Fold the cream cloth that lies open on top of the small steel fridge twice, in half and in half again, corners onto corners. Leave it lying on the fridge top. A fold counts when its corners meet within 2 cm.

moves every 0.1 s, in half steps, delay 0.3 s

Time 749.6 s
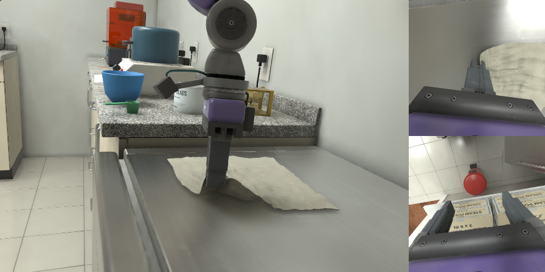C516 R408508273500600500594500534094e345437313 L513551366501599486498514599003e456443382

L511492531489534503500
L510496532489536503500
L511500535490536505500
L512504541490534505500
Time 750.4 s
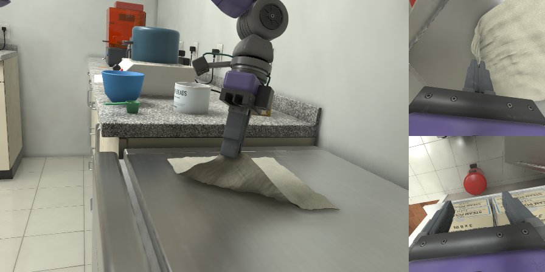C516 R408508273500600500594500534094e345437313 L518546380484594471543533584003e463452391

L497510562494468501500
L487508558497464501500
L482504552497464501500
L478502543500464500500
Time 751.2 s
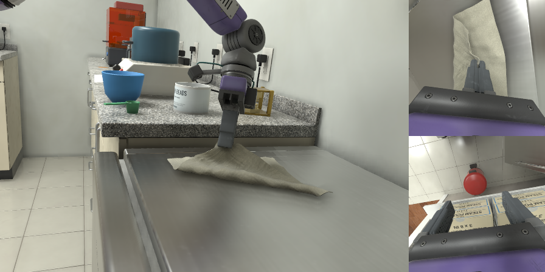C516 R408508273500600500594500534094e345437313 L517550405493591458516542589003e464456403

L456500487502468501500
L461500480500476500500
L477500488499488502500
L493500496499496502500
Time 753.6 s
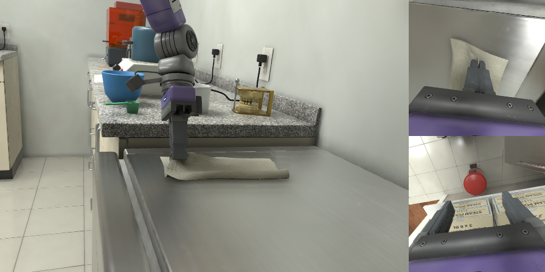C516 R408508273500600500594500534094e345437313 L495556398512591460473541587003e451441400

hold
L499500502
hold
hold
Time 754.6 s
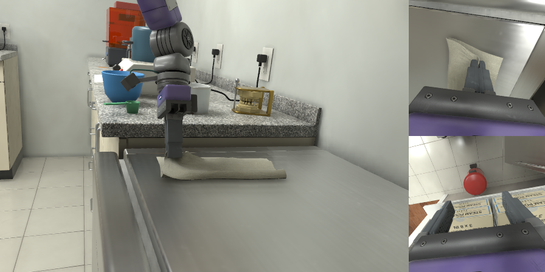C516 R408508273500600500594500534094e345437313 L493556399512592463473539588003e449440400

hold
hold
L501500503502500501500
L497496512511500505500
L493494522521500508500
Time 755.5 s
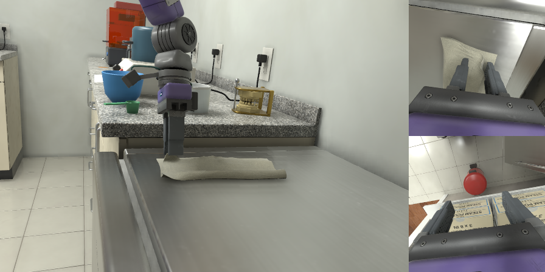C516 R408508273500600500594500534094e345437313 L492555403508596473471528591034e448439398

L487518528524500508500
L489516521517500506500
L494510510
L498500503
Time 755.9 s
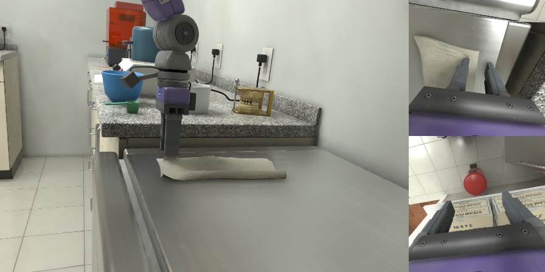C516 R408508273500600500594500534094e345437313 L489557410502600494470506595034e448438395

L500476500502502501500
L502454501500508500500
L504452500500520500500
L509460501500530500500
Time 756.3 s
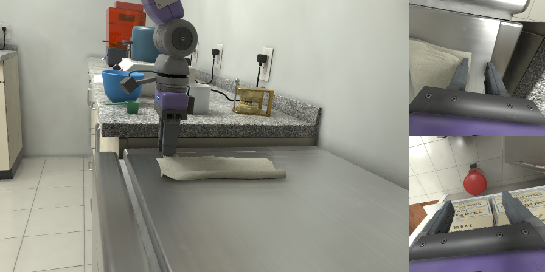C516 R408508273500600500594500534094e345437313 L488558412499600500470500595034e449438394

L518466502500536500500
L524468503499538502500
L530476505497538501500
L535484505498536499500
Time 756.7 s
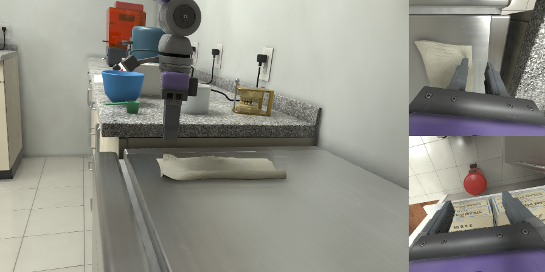C516 R408508273500600500594500534094e345437313 L491547412500600500491500600034e443434394

L539490506500536500500
L539492506499538502500
L539494506499538502500
L539496506500536500500
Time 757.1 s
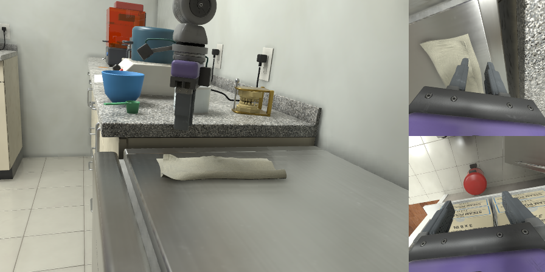C516 R408508273500600500594500534094e345437313 L498543413499600499520501598034e445435394

L541496507500536500500
L541496507498536499500
L539496506498536499500
L539496506500536500500
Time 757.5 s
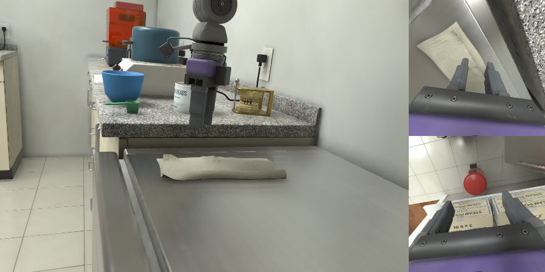C516 R408508273500600500594500534094e345437313 L506542414498600499544502590034e449438394

L541496507500538500500
L541496507500538500500
L541494507500536500500
L539494506497536501500
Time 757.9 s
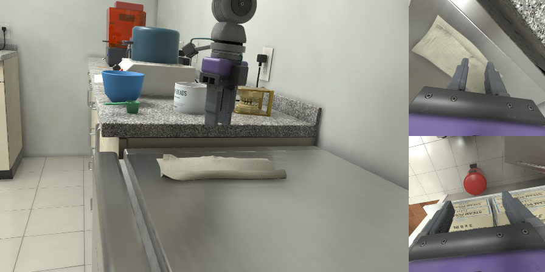C516 R408508273500600500594500534094e345437313 L515541415498600499567502574034e454443395

L538496507497536501500
L538496507500534500500
L533496504500530500500
L525498501500524500500
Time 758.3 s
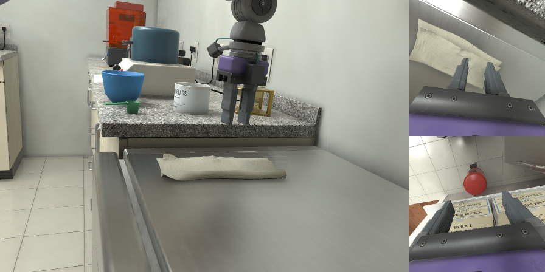C516 R408508273500600500594500534094e345437313 L523539417497600498585504552034e460449397

L513500501500514500500
L503500502
hold
hold
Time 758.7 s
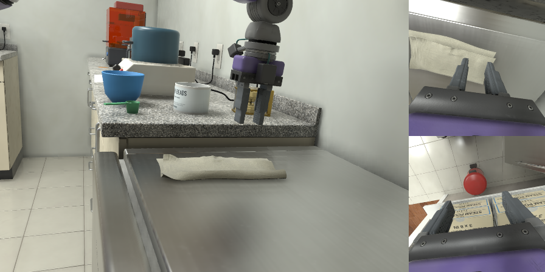C516 R408508273500600500594500534094e345437313 L530539418496600499594504533034e464455398

L507520500499504502514
L514542500498512503500
L517558499499516506500
L517558499499514506500
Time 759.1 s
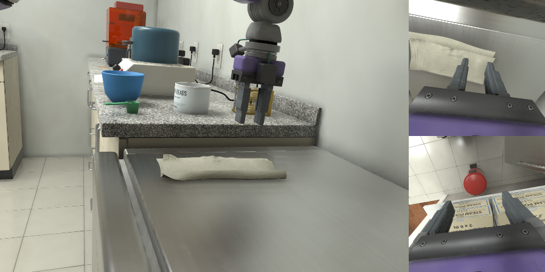C516 R408508273500600500594500534094e345437313 L531540418496600499595504531034e466457398

L515552498498510503500
L514542500
L511532502500502500500
L507522500
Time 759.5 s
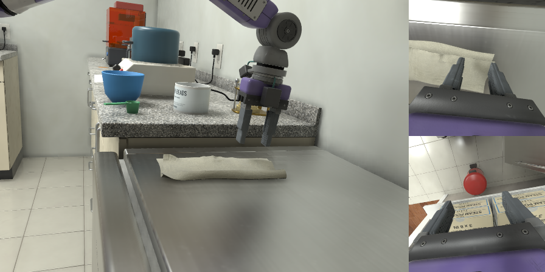C516 R408508273500600500594500534094e345437313 L534552417491600498597509521048e472468400

L503510499
hold
L500500500
hold
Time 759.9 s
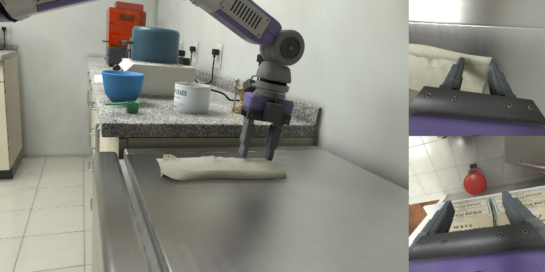C516 R408508273500600500594500534094e345437313 L536557417491600498598509520048e474472400

hold
L500502500
L502504501
L502506501
L500504500
L500502500
L500502500
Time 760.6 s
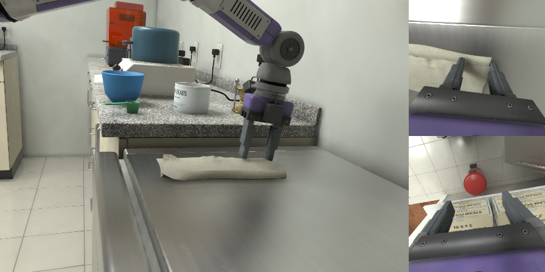C516 R408508273500600500594500534094e345437313 L536558418491600498598509520048e474473400

hold
hold
hold
L500502500
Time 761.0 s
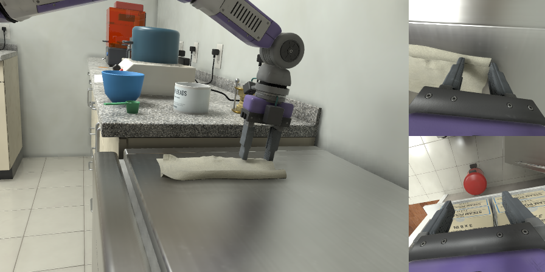C516 R408508273500600500594500534094e345437313 L536559418491600498598509520048e474473400

hold
hold
L500504500
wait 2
L498502503
L496502510
L497502517
L496502518
L497502512
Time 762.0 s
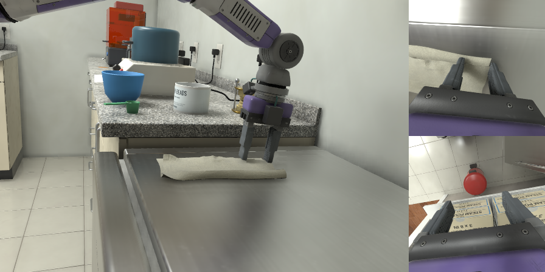C516 R408508273500600500594500534094e345437313 L536559418492600498598509520048e474473400

L499502506
hold
hold
hold
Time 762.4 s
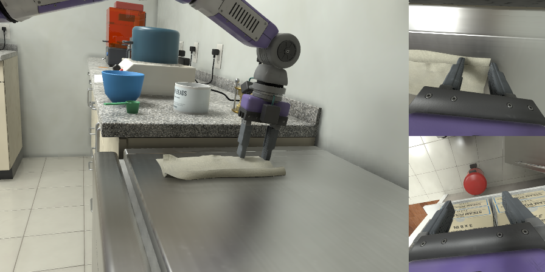C516 R408508273500600500594500534094e345437313 L535559421492600498598509520048e474473402

L500494500500496500500
L501486498501492498500
L507488493502488497500
L514496490503484495500
L516502489501482494500
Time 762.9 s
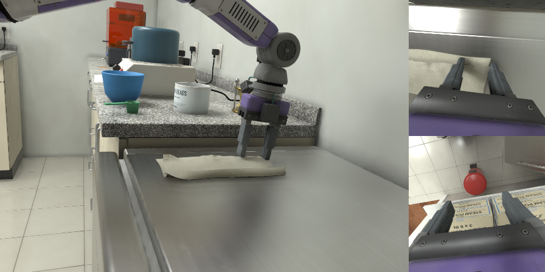C516 R408508273500600500594500534094e345437313 L535557421492600498597508523048e473472401

L515506491500484496500
L508504495501490498500
hold
hold
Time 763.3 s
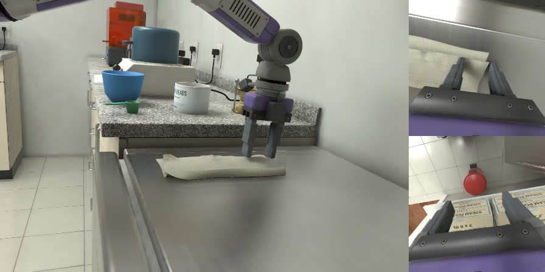C516 R408508273500600500594500534094e345437313 L538557419496600498594504534048e473472400

L500500500
hold
L498504499
L497508498
L497508498
L498508499
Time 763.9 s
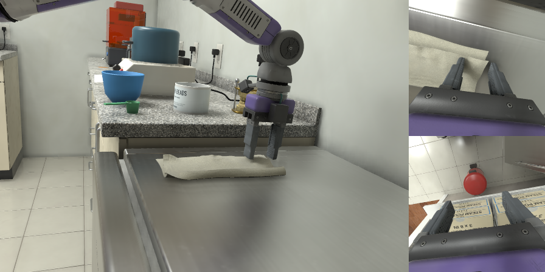C516 R408508273500600500594500534094e345437313 L539558419496600499593504536048e474472400

L500510500
L500510500
hold
hold
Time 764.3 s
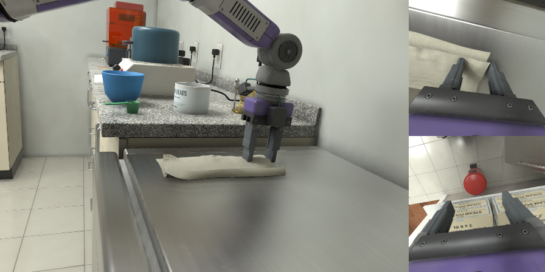C516 R408508273500600500594500534094e345437313 L538560418496600499593504536048e474473400

L500508500500500500497
hold
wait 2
L500508500501500498497
hold
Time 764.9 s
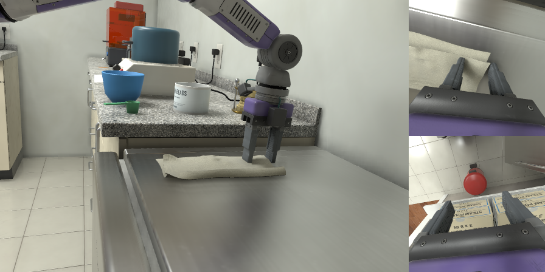C516 R408508273500600500594500534094e345437313 L538560418496600499593504536048e474473400

L502508501500500500497
L502510501
L502510501498500499497
hold
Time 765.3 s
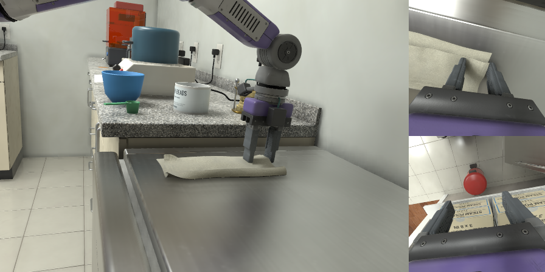C516 R408508273500600500594500534094e345437313 L538560418497600499593503536042e474472399

L502510501501500498497
L502512501
L500512500500500500497
hold
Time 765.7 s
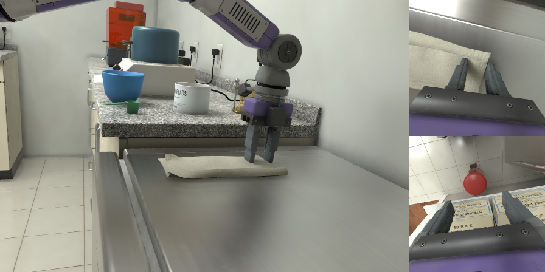C516 R408508273500600500594500534094e345437313 L538560418496600498593504536037e474473400

L502512501500500500497
hold
L502510501500500500497
hold
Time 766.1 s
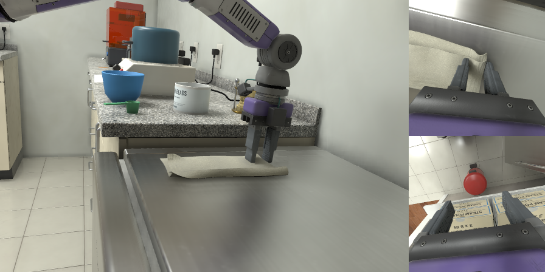C516 R408508273500600500594500534094e345437313 L538559418496600499593504536032e474473400

L502512501501500498497
hold
L500510500500500500497
hold
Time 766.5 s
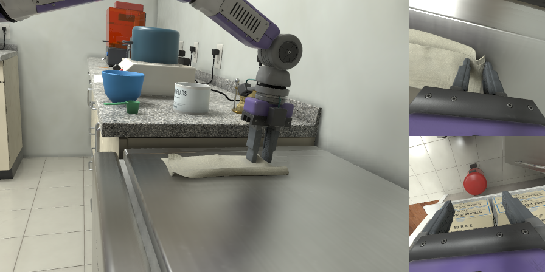C516 R408508273500600500594500534094e345437313 L538559418496600499593504536028e474473400

L502512501500500500497
hold
L500510500500500500497
hold
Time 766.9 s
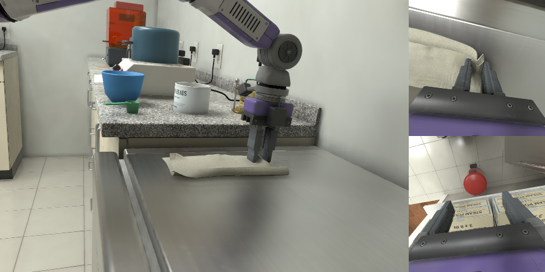C516 R408508273500600500594500534094e345437313 L538559418496600499593504536023e474473400

L500512500501500498497
hold
L500510500500500500497
hold
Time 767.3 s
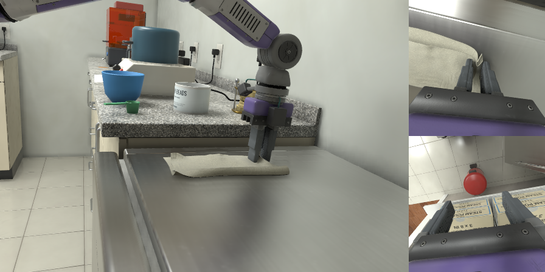C516 R408508273500600500594500534094e345437313 L538559418496600498593504536019e474473400

L502512501500500500497
hold
L500512500500500500497
hold
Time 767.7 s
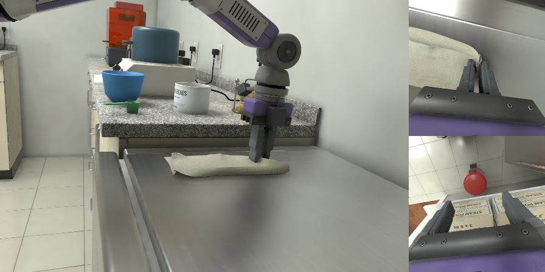C516 R408508273500600500594500534094e345437313 L538559418497600499593503536012e474472400

L500512500502500501497
hold
L500512500499500502500
hold
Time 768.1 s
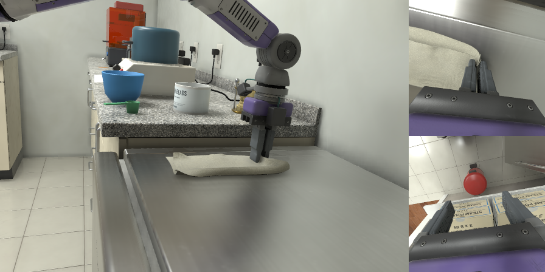C516 R408508273500600500594500534094e345437313 L538559418497600499593503536005e474472399

hold
L489494495501500498500
L477476488503500495500
L472460485503500492500
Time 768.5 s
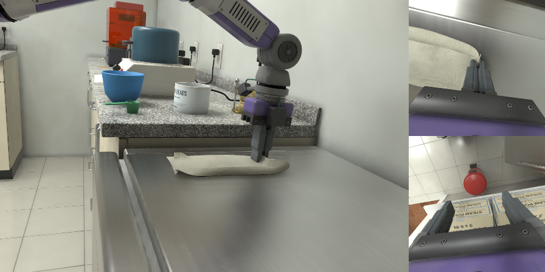C516 R408508273500600500594500534094e345437313 L538559418497600499593504536005e474473400

L471456486501500494500
L481474493502500497500
L495492497
hold
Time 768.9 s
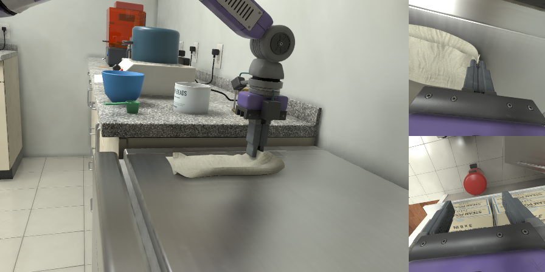C516 R408508273500600500594500534094e345437313 L533553416501600500593499536004e468460397

hold
L500500500
hold
L498500499
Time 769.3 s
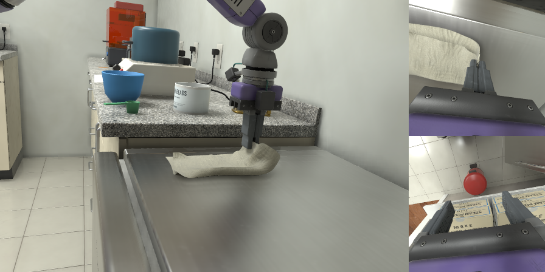C516 R408508273500600500594500534094e345437313 L532551415502600501593498536004e467458397

L487490494501500498500
L472480487500502496500
L460474482501502494500
L453476480503502492500
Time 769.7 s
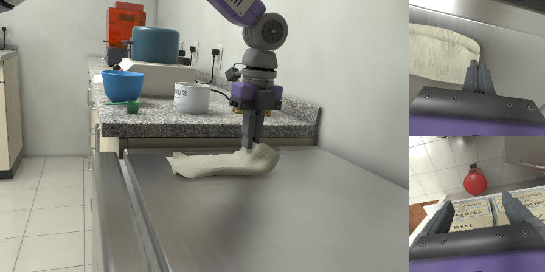C516 R408508273500600500594500534094e345437313 L532551415501600501593498536004e467458397

L449486480504504490500
L445496482504504490500
L445504487504502490500
L445510489503502492500
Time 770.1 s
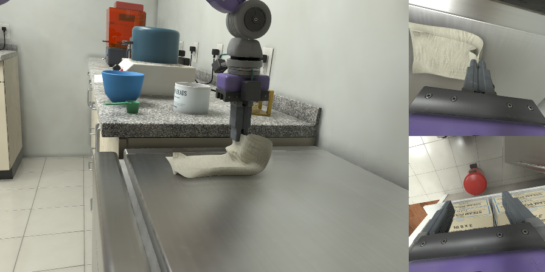C516 R408508273500600500594500534094e345437313 L524546412506600502593493535004e459447395

L453516492502504497500
L465516495501504498500
L479510499
L493502500
